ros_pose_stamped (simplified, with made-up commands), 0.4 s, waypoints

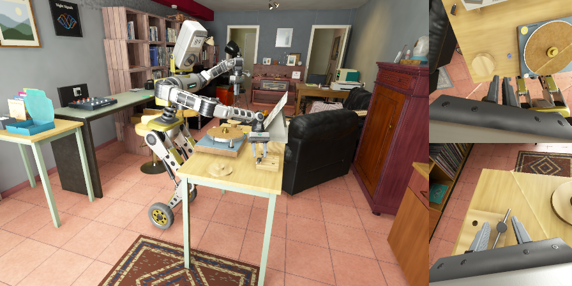R 620 -190 69, 28 -55 -79, -86 -50 4, 46. L 320 269 299, 0 1 -100, -31 -95 -1, 9. Base. Camera 837 -1321 581, -36 85 -37, 92 40 2
right_pose: {position: {x: 0.6196, y: -0.1904, z: 0.0688}, orientation: {x: 0.822, y: -0.466, z: 0.273, w: 0.179}}
right_gripper: {position: 0.0463}
left_pose: {position: {x: 0.3197, y: 0.2691, z: 0.2987}, orientation: {x: -0.988, y: 0.155, z: -0.001, w: 0.004}}
left_gripper: {position: 0.0087}
base: {forward: 0.0000, left: 0.0000, turn_left: 0.000}

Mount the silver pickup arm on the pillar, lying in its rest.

right_pose: {position: {x: 0.6196, y: -0.1904, z: 0.0528}, orientation: {x: 0.823, y: -0.464, z: 0.275, w: 0.178}}
left_pose: {position: {x: 0.3198, y: 0.2691, z: 0.2987}, orientation: {x: -0.988, y: 0.155, z: 0.001, w: 0.001}}
left_gripper: {position: 0.0094}
base: {forward: 0.0001, left: 0.0000, turn_left: -0.001}
